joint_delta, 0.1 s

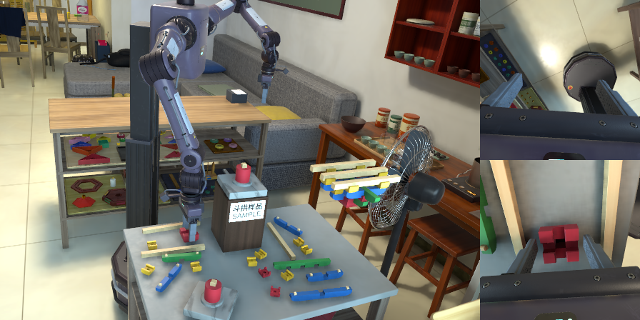R joints 36 82 -101 83 -25 1 62, 231 -539 30, 0 0 -100, -49 87 0, 68. L joints -46 120 25 118 -59 7 138, 398 331 290, 0 0 -100, 0 -100 0, 110. Torso joints 901. Base. Camera 472 -1723 854, -7 91 -41, 99 12 10

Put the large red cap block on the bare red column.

R496491499488505504500460 L500500500501500500500500
